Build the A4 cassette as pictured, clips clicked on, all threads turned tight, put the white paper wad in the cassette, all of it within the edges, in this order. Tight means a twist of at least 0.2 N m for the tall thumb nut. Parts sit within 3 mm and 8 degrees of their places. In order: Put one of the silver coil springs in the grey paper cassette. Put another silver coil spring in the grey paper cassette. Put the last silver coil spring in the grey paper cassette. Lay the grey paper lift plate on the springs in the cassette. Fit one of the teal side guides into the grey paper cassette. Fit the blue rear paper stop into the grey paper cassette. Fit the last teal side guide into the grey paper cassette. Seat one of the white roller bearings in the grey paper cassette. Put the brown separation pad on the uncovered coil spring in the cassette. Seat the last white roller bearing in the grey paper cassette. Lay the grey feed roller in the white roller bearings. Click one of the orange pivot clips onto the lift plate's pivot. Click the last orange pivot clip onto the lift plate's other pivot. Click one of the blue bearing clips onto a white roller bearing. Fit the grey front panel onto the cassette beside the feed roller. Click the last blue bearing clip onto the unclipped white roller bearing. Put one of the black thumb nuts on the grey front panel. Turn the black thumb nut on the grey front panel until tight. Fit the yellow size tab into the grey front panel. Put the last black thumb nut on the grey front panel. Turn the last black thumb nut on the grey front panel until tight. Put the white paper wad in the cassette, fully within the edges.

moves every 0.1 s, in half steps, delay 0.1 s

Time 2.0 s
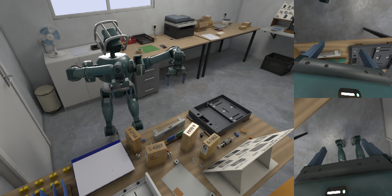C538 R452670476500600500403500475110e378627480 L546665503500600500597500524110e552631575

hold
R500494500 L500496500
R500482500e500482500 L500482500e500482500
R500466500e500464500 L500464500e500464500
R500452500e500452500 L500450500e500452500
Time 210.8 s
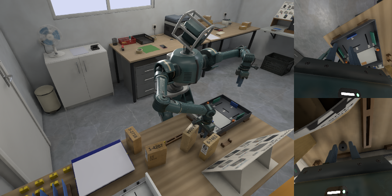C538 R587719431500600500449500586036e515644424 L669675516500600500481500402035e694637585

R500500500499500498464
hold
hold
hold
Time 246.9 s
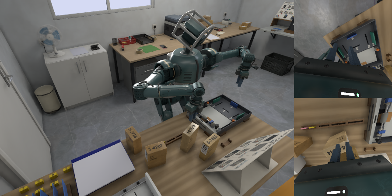C538 R561676424501600500575500566017e486630433 L669675516500600500481500402035e694636585

R428516483500430500500
R430528482500432500500
R430540482500434500500
R433552483501434502500
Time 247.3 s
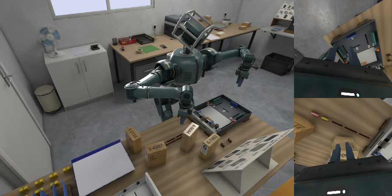C538 R546679420501600500534500594017e474634441 L669675516500600500481500402035e694636585

R434560484500436500500
R436564483500436500500
R436564483498438501500
R438564484498440501500
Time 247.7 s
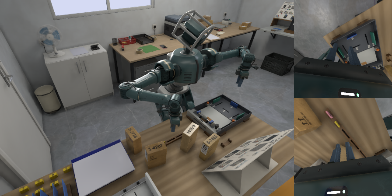C538 R532692417500600500488500599017e464639449 L669675516500600500481500402035e694636585

R442564487500444500500
R460558490500460500500
R479548496500480500500
R492530498500492500500
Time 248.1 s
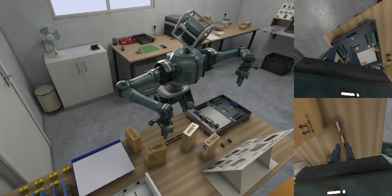C538 R521705414500600500453500588017e459641456 L669675516500600500481500402035e694636585

R497514499
hold
hold
hold
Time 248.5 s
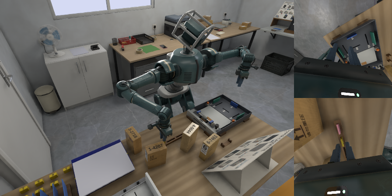C538 R520709413500600500450500586017e459642456 L669675516500600500481500402035e694636585

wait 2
R502512499
R503526496500498500500
R503534496
R502534499
